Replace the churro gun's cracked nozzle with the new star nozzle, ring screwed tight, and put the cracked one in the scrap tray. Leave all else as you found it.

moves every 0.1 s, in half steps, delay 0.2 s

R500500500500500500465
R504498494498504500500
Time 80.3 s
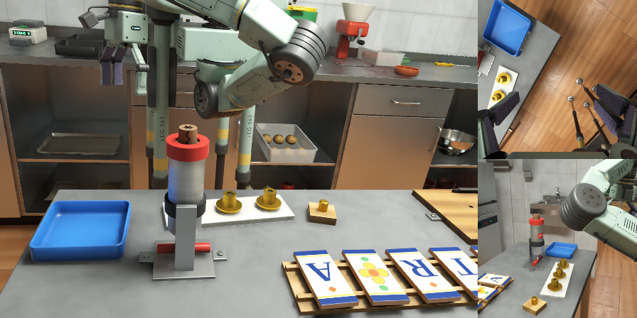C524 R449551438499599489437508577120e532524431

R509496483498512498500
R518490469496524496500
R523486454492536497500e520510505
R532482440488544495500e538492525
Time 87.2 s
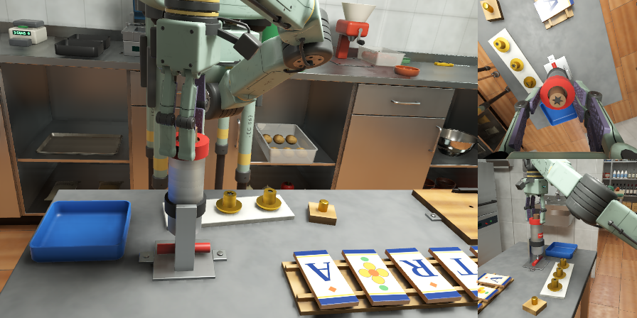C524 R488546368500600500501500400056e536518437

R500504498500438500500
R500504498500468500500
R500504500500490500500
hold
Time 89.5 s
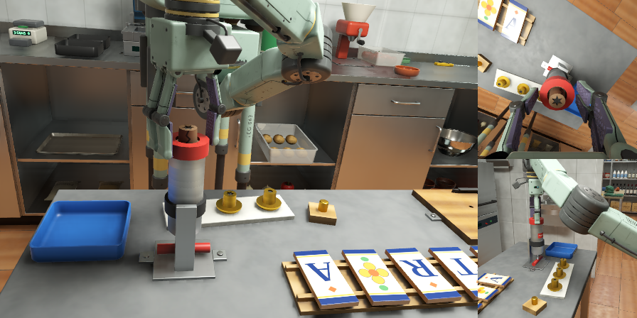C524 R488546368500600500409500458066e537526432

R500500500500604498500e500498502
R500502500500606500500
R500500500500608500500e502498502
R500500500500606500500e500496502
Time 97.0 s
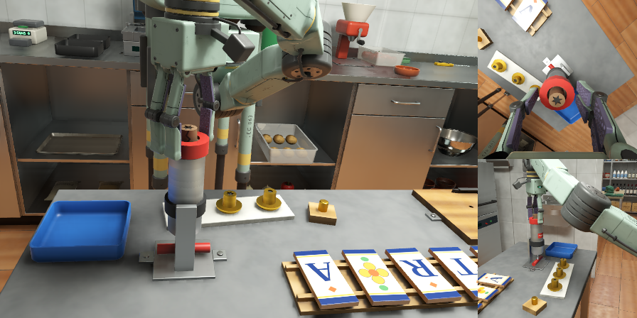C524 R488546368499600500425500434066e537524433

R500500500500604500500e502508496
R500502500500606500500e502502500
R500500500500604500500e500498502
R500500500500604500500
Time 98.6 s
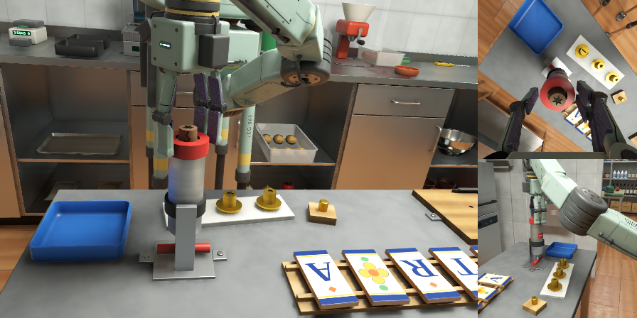C524 R488546368500600500575500566066e537526432

R500500500500606500500e500500500
R500500500500602500500
R500500500500584500500e500500500
R500500500498560500500
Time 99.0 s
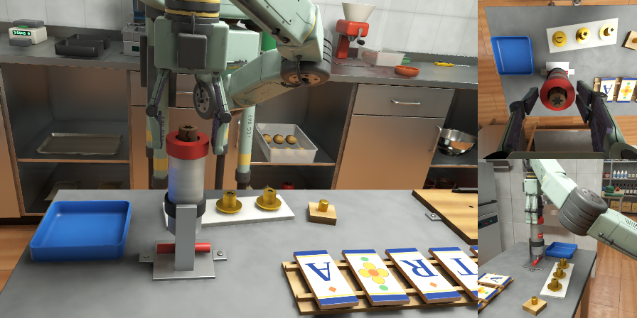C524 R488546368500600500600500493066e537526432

R500500500498532500500
R500500500500510500500
hold
hold
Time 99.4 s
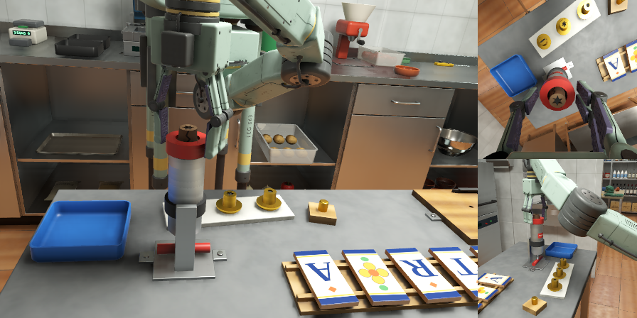C524 R488546368500600500594500465066e537526432

R500498500500498498460
R500498500500492498460
R498498500500474500460
R500498500500454500460
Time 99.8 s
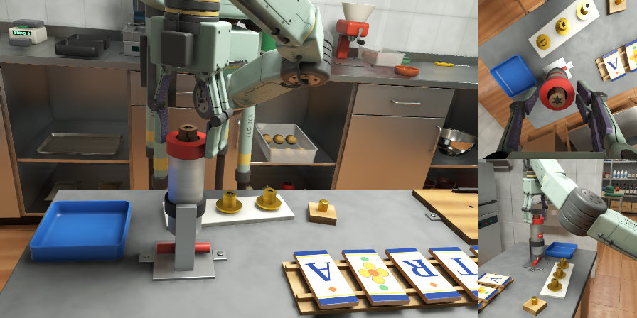C524 R488546368501600500595499470059e537526432

R500500500500428500490
R500500500500404502490e499478514
R500500500500396500490
R500500500500394500500
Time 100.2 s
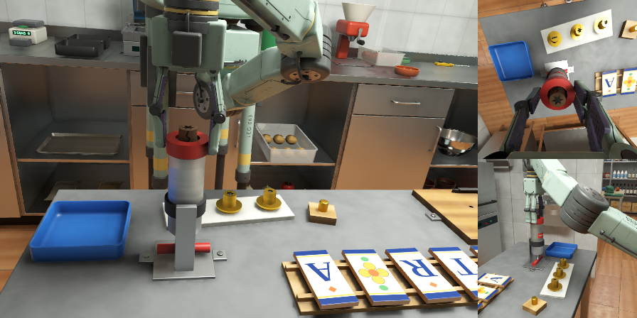C524 R488546368500600500598500518057e536523434

R500500500500394500500
R500500500500396500500
R500500500498396500500e502494506
R498500500500394500500
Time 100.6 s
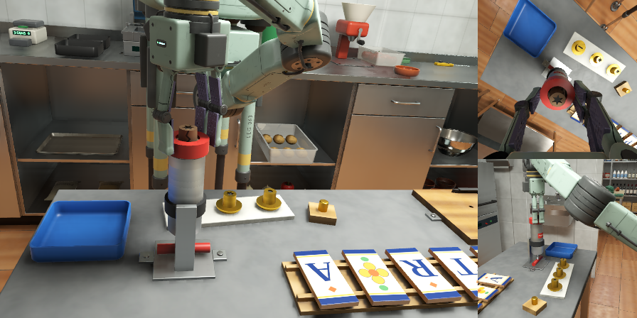C524 R488546368500600501548499588056e535518437

R498500500500394500500e502500500
R498500500498394500500e504502500
R498500500498394500500
R498500500498394500500e502504500
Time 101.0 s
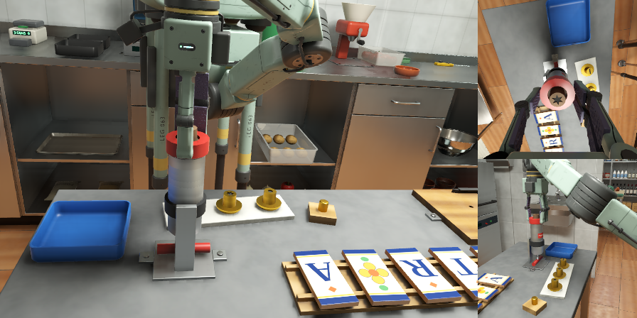C524 R488546368500600501471499596056e536518437

R498500500498396500500
R498500500498394500500e504504500
R498500500498392500500
R498502500500394500500e502502500
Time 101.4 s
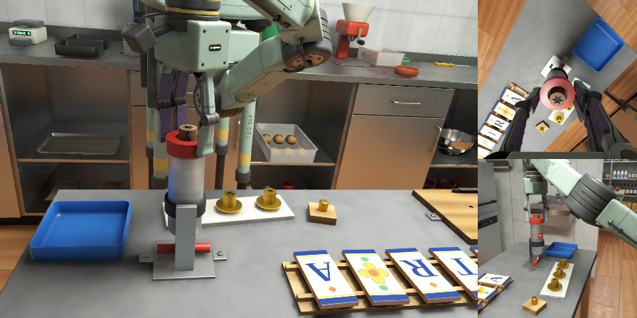C524 R488546368500600500412499548056e536518437

R498502500500394500500e502502498
R498502500500392500500e500500500
R498502500500394500500e500502498
R498502500500396500500
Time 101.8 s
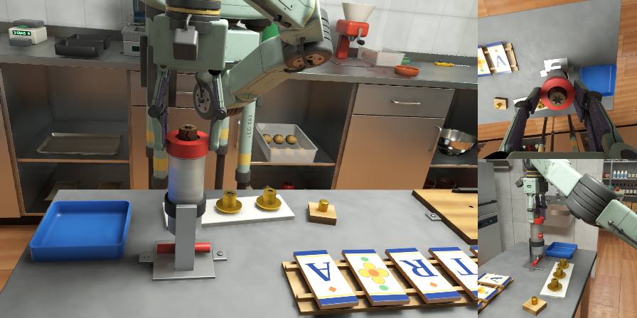C524 R488545368499600500404499471056e536518437

R498502500500394500500e502502498
R500502500500394500500
R500502500500396500500e500504498
R500502500500394500500e500506496
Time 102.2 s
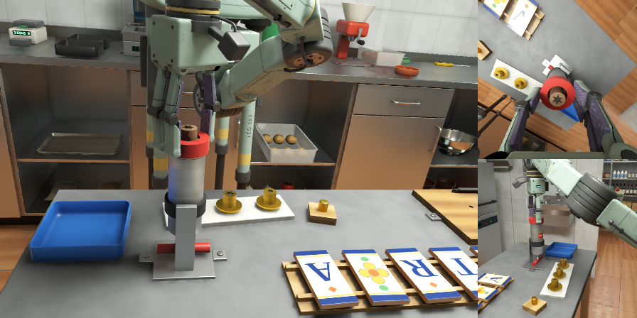C524 R488545368500600500454500411056e536517437

R498502500500394500500
R498502500500398500500e496488506
R500502500500418500500
R500502500500438500500e500498500
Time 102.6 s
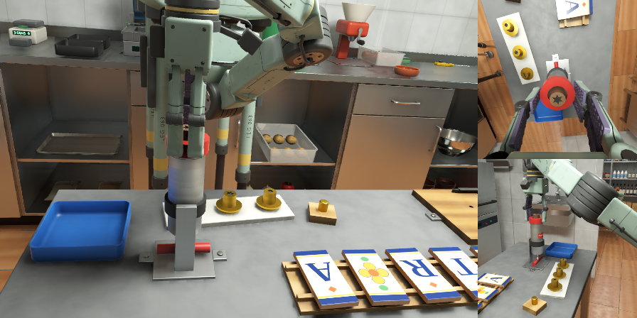C524 R488545368500600500527500404056e536517438

R500502500500468500500
hold
hold
R500502500500502500510
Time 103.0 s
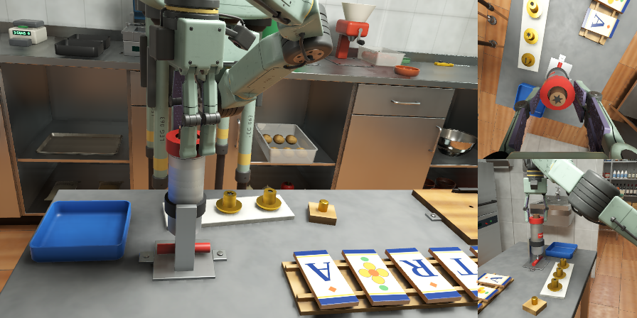C524 R488545368500600500547500412056e535516438

R500502500500508500500
R500502500500526500500
R500500500500548500500
R500500500500574500500
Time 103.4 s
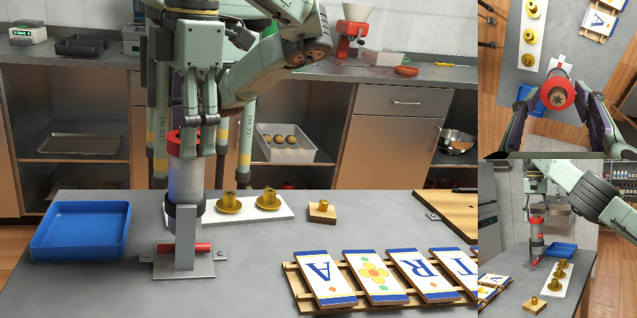C524 R488546368500600500539500408067e536517438

R500500500500594500500
R500500500500604500500
R500500500500608500500
R500502500500606498500
